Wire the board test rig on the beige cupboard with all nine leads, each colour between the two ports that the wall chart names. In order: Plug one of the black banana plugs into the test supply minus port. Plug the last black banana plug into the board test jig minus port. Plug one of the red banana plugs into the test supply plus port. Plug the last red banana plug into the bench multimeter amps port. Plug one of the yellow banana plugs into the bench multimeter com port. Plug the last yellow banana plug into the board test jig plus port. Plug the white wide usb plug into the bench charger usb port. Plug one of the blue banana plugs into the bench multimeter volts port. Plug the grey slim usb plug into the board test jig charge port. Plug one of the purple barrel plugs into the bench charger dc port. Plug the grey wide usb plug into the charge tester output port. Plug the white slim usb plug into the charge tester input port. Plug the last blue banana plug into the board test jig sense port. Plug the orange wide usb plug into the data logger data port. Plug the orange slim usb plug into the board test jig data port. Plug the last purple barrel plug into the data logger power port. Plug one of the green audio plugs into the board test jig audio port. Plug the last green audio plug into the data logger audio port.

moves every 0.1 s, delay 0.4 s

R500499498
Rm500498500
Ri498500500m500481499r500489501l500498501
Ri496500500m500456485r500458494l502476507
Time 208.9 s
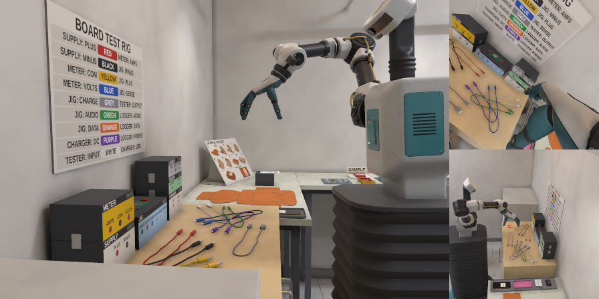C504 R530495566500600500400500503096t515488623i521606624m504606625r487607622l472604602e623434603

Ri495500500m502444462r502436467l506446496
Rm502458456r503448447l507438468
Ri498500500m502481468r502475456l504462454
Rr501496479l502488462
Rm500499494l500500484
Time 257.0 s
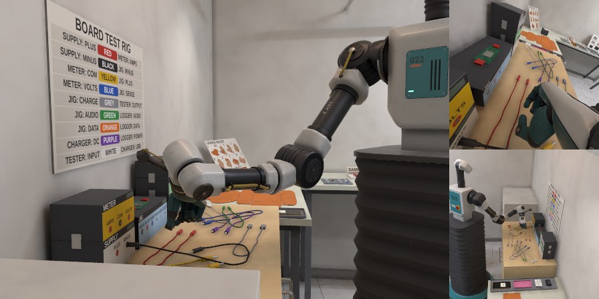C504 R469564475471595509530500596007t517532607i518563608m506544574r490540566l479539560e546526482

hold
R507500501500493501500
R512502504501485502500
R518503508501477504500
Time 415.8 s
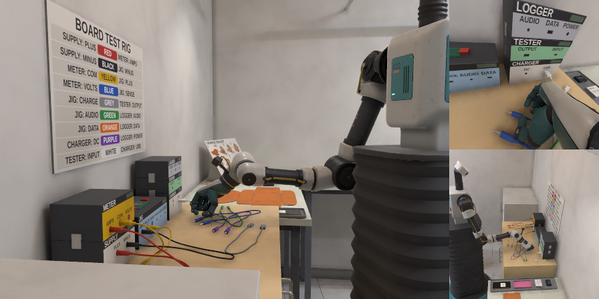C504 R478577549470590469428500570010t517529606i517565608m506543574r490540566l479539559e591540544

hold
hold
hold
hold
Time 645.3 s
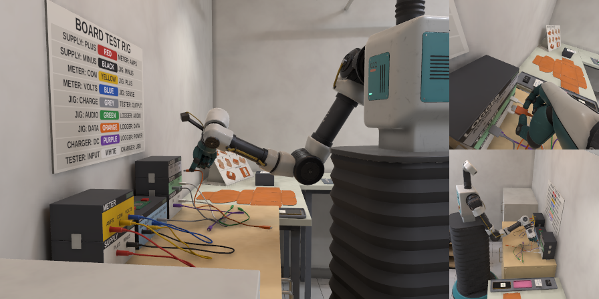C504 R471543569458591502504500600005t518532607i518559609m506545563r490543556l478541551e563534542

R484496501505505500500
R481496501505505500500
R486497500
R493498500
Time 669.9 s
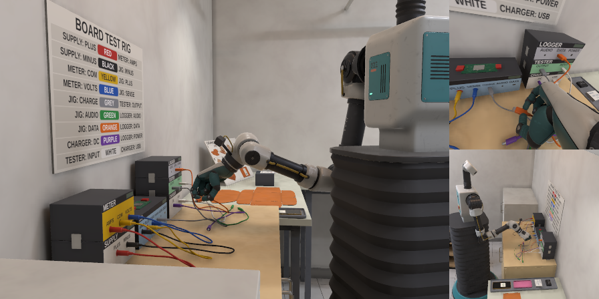C504 R480561532469590469430501571002t518534606i518557608m506545562r490543556l478542551e590544532

R484512501501531500500t501508497i502491495
R484511500501529500500t500505498i501494496
R485510500501526500500t500504498i501495497
R489508500500520500500m500500501
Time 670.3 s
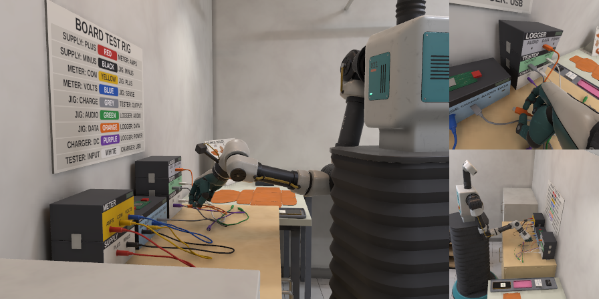C504 R474566534459590484463500593002t518534606i518557608m506545562r490543556l478542551e582542520

R492506500500514500500
R496502500500507500500r500500501
hold
hold
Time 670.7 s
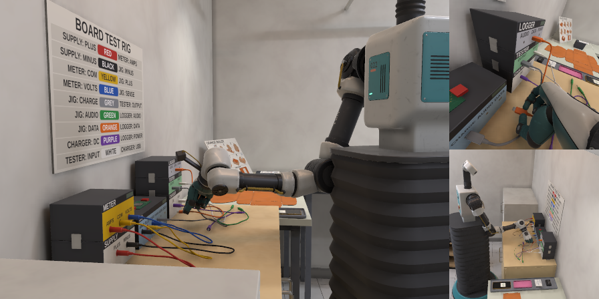C504 R468570535456590500499499600003t518534606i518557608m506545562r490543556l478542551e570538514

hold
hold
hold
R502498499
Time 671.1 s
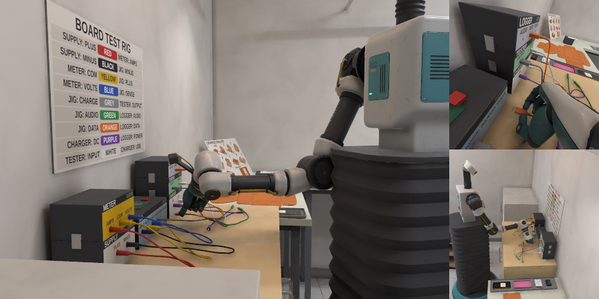C504 R466572536457590504508499600003t518534606i518557608m506545563r490543557l478542551e565535513

hold
hold
hold
R493497501502503500500
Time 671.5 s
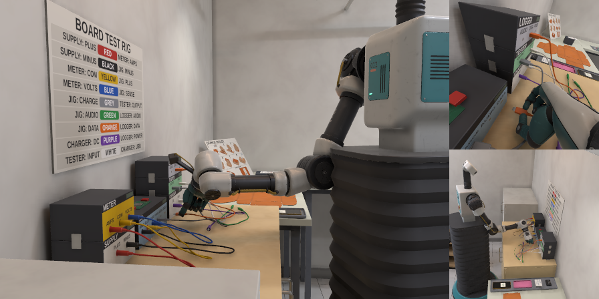C504 R466572536457590504508499600003t518534606i518557608m506545563r490543557l478542551e565535513

R485497502504506500500
R481496503
R486497501502503500500
R493497500
hold
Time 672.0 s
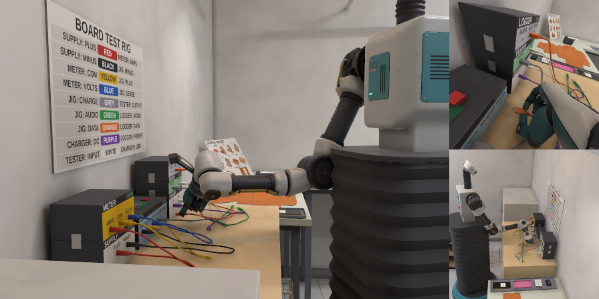C504 R466572536457590505509499600003t518534606i518557608m506545563r490543557l478542551e564535513

hold
hold
hold
hold
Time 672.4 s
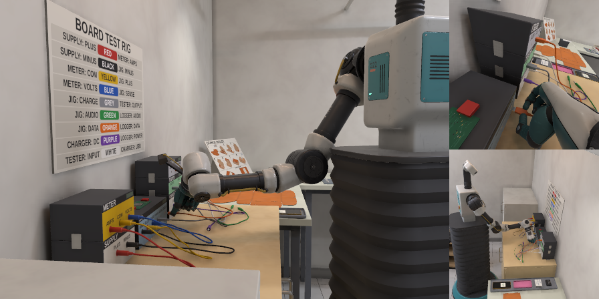C504 R460571537457590510514495599003t518534606i518557608m506545563r490543557l478542551e557530513

R499498499t501506497i501492495m500499501r500499500l500500501
R499498499t501509496i502490494m500499500
R499498500r500500499
R499499500m500500499l500500499
hold
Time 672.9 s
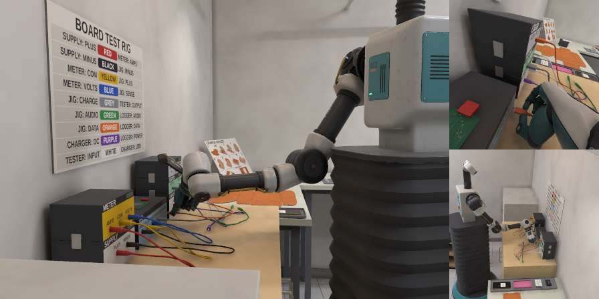C504 R460571537457590510514496599003t518534606i518557608m506545563r490543557l478542551e557530513

R499498499
R499498499t501510495i502489493
Rt502512494i503487492
R498498500t502514493i503485491
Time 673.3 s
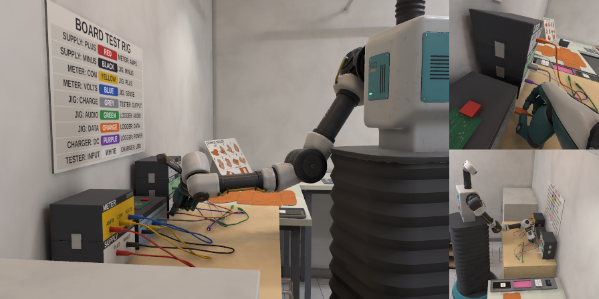C504 R459571537457590510514496599002t518534606i518557608m506544563r490543556l478542552e556530513

Rt503516492i504484489
Rt503518490i504482487
Rt503520489i504481486
hold
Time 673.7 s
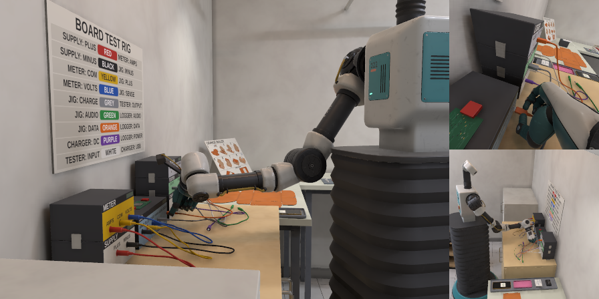C504 R459571537457590510514496599002t518534606i518557608m506545563r490543556l478542551e556530513

hold
R498496499499500494500
R497494499498500489500
R497495499499500494500
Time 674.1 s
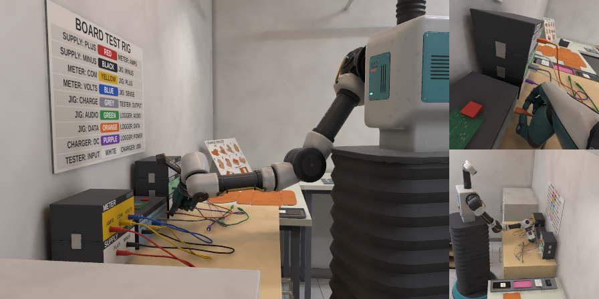C504 R459571537457590510514496599002t518534606i519557608m506545563r490543556l478542551e555530513

R498498499500500504500
R500501499502500511500
R500501499502500511500
R499499499501500504500
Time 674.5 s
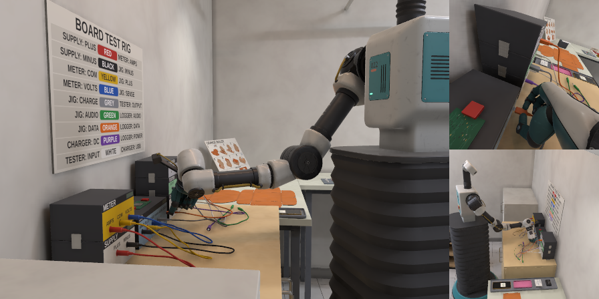C504 R459571537465593509514496599002t518534606i519557608m506545563r490543556l478542551e553528513

R498496499499500495500
R497495499498500489500
R497495499498499489500
R498497499500499496500
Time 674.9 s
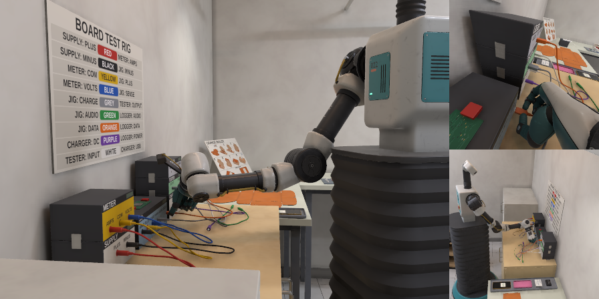C504 R458571537455589511515496599002t517534606i519557608m506545563r490543556l478542551e556530513

R499499499501500505500
R499501499502500512500
R499501499501500512500
R499499499500499504500
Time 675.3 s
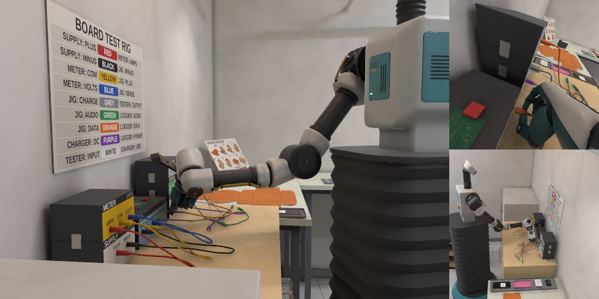C504 R459571537466593509514496599002t517534606i519557608m506545563r490543556l478542551e552527513

R498496499499500495500
R497495499499500489500
R497495499499500489500
R498497499500500496500
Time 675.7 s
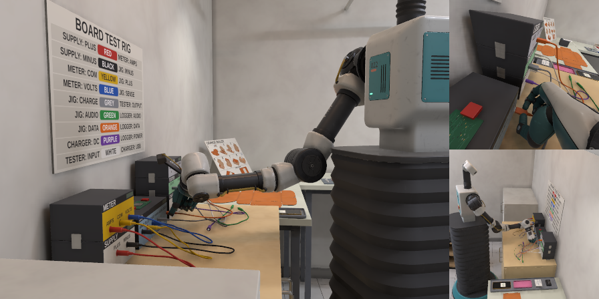C504 R458571537455589510514496599002t517534606i519557608m506545563r490543556l478542551e556530513

R498499499501500505500
R499501499501500512500
R499501499501499512500
R498499499500499504500
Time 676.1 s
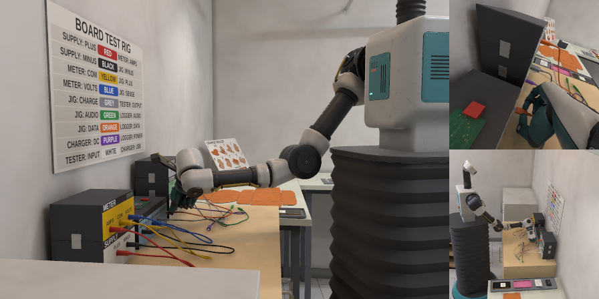C504 R458571537466593509514496599002t517534606i519557608m506545563r490543556l478542551e552527513

R497497499500500495500
R497495499499500489500
R497495499499500489500
R498497499499500498500
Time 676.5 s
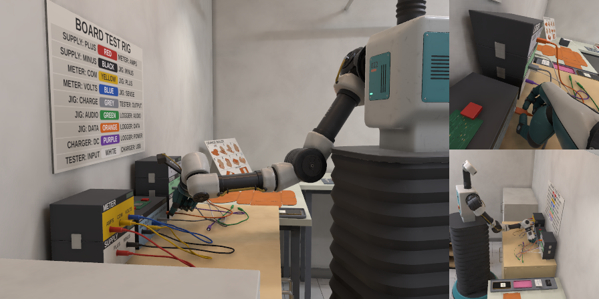C504 R458571537455589510514496599002t517534607i519557608m506545563r490543556l478542551e556530513

R498500499501500508500
R499500499501500510500
hold
Rt505520489
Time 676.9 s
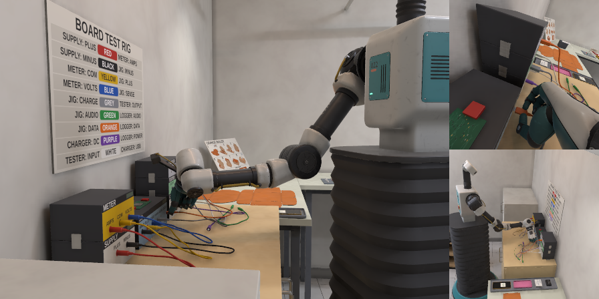C504 R458571537466593509514496599002t517534606i519557608m506545563r490543556l478542551e552527513

hold
hold
R497496499499499494500
R497495499499500489500
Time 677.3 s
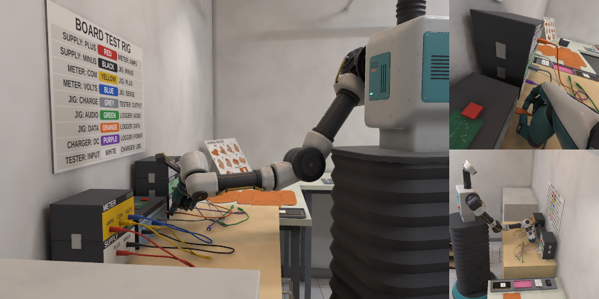C504 R458571537457590510515496599002t517534606i519557608m506545563r490543556l478542551e555529513

R497496499500500494500
R498499499501500504500
R499501499501499513500
R499501499501500513500
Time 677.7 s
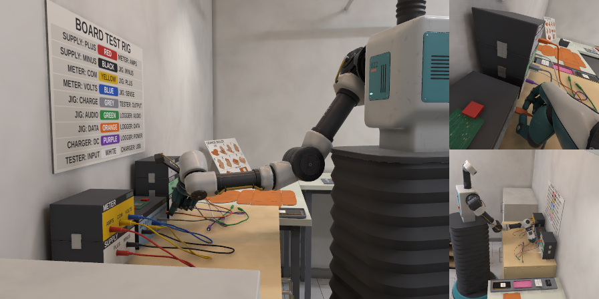C504 R458571537461592509514496599002t518534607i519557608m506545563r490543556l478542551e554529513

R498499499501500505500
R497496499500500495500
R497494499499500488500
R496494500498500487500
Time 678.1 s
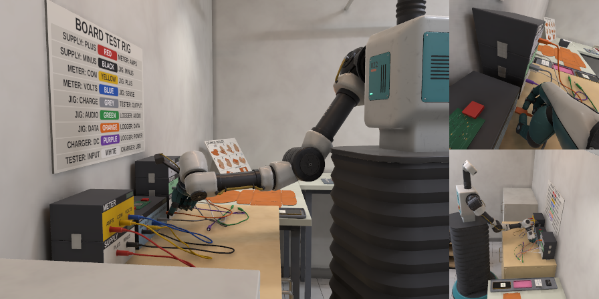C504 R458571537456589510514496599002t518534607i519557608m506545563r490543556l478542551e554529513

R497496500499500496500
R498499500501500506500
R499501499502500513500
R499502499502500513500
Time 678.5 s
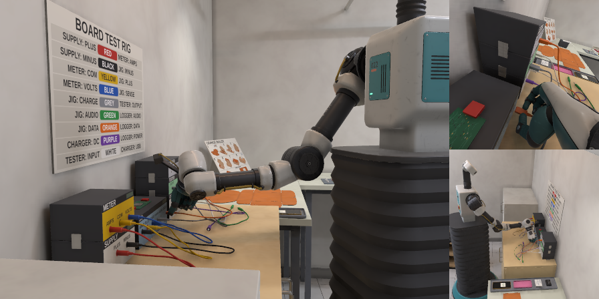C504 R458571537462592509514496599002t518534607i519557608m506545563r490543556l478542551e554528513

R498499499500500505500
R497496500499500495500
R496494500498500487500
R496494500499500487500
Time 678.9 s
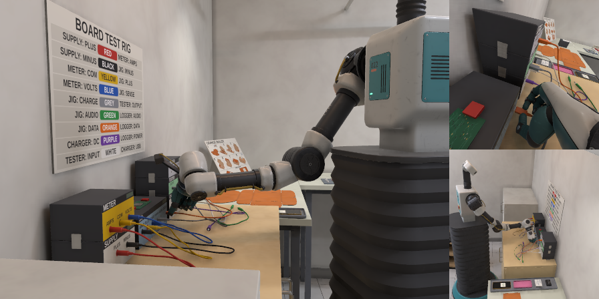C504 R458571537457589510514496599002t518534607i519557608m506545563r490543556l478542551e554529513

R497496500500500496500
R498499500501500506500
R498501499501499513500
R498501499501499513500
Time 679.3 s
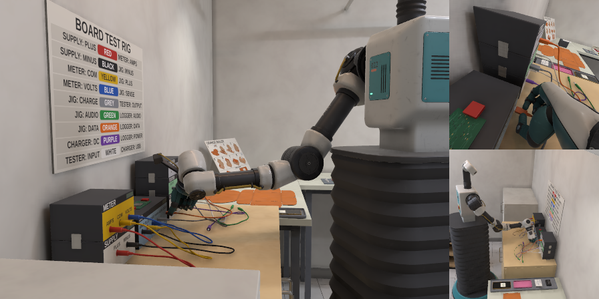C504 R458571537463592509514496599002t518534607i519557608m506545563r490543556l478542551e553528513

R498499499501500505500
R497496500500500495500
R496494500499500488500
R496494500498500487500
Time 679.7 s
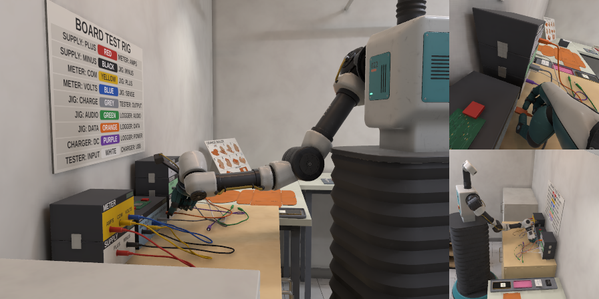C504 R458571537457590510514496599002t518534607i519557608m506545563r490543556l478542551e554529513

R497496499499500496500
R498499500501500506500
R498501500502500513500
R498502499502500513500
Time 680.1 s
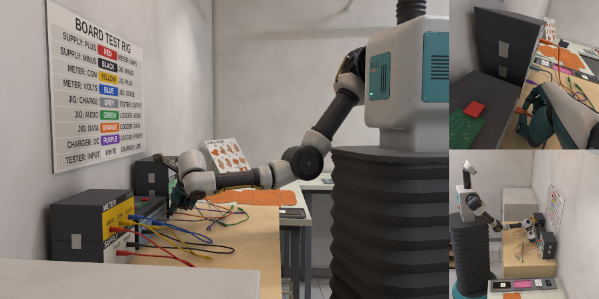C504 R458571537462592509514496599002t518534607i519557608m506545563r490543556l478542551e553528513

R498499499501500506500
R497497500500500498500
hold
R497497500
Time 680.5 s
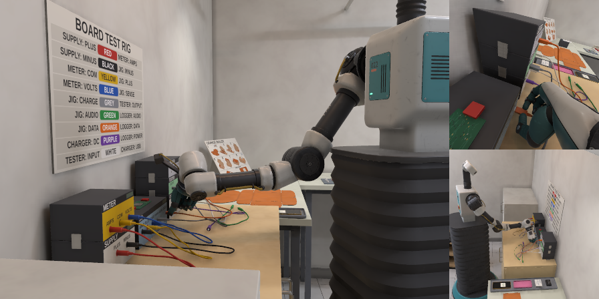C504 R458571537457590510514496599002t518534607i519557608m506545563r490543556l478542551e554529513

hold
hold
R497496500499500495500
R497494500498500490500
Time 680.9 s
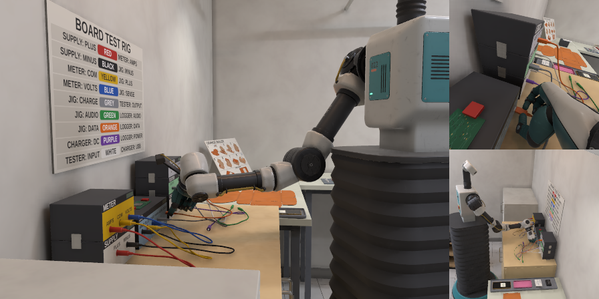C504 R458571537457590510514496599002t518534607i519557608m506545563r490543556l478542551e555529513

R496493500498500487500
R496494500499500489500
R497496500500500497500
R498499500501500506500
R499501500502500513500
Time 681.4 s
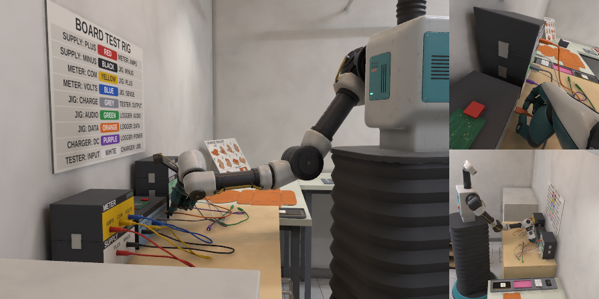C504 R458571537462592509514496599002t518534607i519557608m506545563r490543556l478542551e552528513

R498501500502499513500
R498499500500499505500
R497496500499500495500
R496494500498500488500
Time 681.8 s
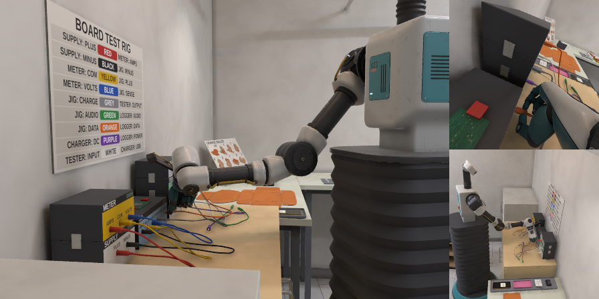C504 R458570537468594509514496599002t518534607i519557608m506545563r490543556l478542551e550526513

R496494500499500487500
R497496500500500496500
R498499500501500506500
R498501500502500513500
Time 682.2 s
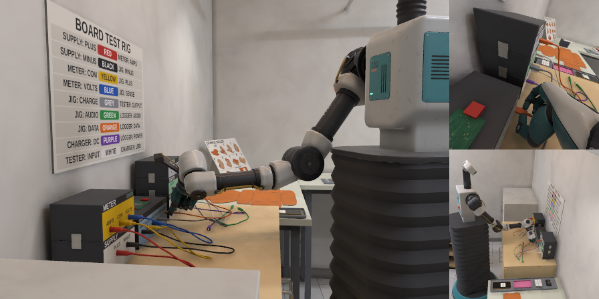C504 R458571537461592509514496599002t518534607i519557608m506545563r490543556l478542551e553528513

R498501500502500513500
R497499500501500505500
R496496500499500495500
R496494500498500488500
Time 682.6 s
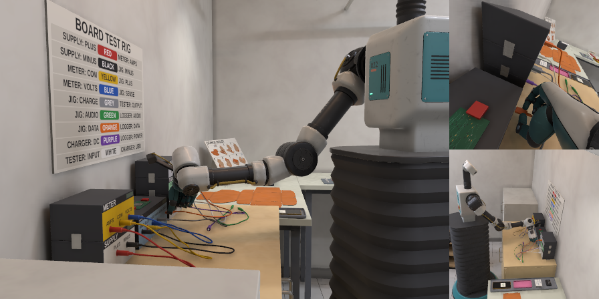C504 R458570537467594509514496599002t518534607i519557608m506545563r490543556l478542551e550526513

R496494500498500487500
R496496500500500496500
R497499500501500506500
R498501500502500513500
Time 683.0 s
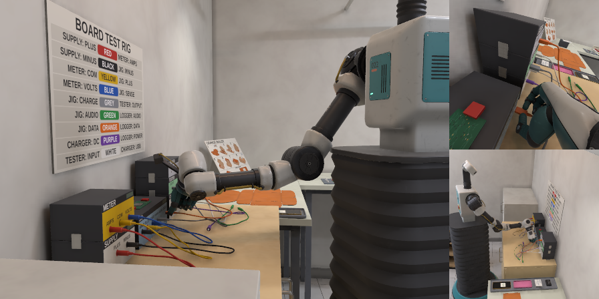C504 R458571537461592510514496599002t518534607i519557608m506545563r490543556l478542551e553528513

R498501500502500513500
R497499500501500504500
R496496500499500495500
R496494500498500488500
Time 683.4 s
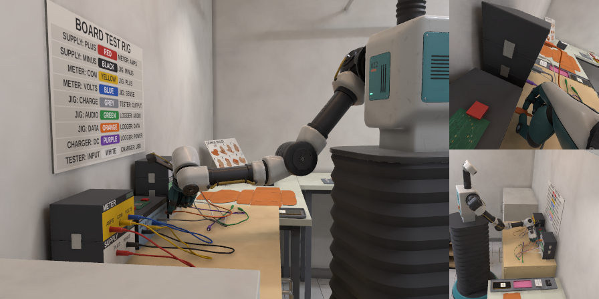C504 R458570537468594509514496599002t518534607i519557608m506545563r490543556l478542551e550526513

R495494500498500488500
R496497500500499497500
R497499500501499508500
R498500500502500510500
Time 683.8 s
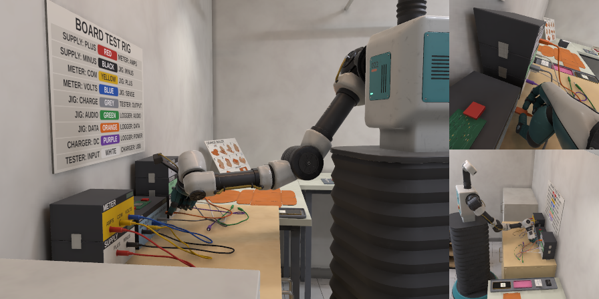C504 R458571537461592510514496599002t518534607i519557608m506545563r490543556l478542551e552528513

hold
hold
hold
R498499500500500505500t505520487i504481486
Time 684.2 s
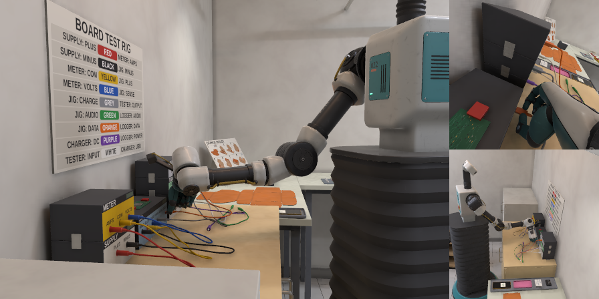C504 R458570537466594509513496599002t518534607i519557608m506545563r490543556l478542551e550526513

R499500500501500509500
R499499500500500504500
R498497500500500496500
R497495501499500490500
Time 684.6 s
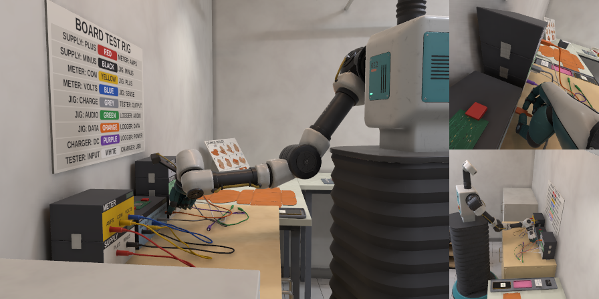C504 R457571537462592510514495599002t518534607i519557608m506545563r490543556l478542551e552527513

R497495501499500490500
R498497501499500497500
R499499501501500505500
R499500501502500510500
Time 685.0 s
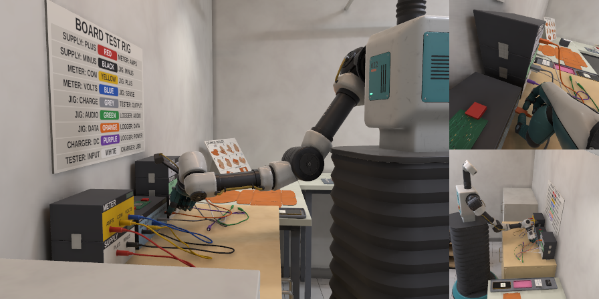C504 R457571537459591510514496599002t520534607i519557608m506545563r490543556l478542551e553528513

R499500500502500510500
R498499500500500504500
R498497501499500496500
R497495501499500490500
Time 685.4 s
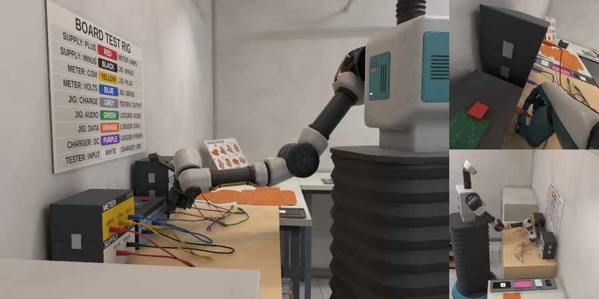C504 R457571537463593509514496599002t520534607i519557608m506545563r490543556l478542551e551527513

R497495501499500490500
R498497501500500497500
R498499501501500505500
R499500500501500510500
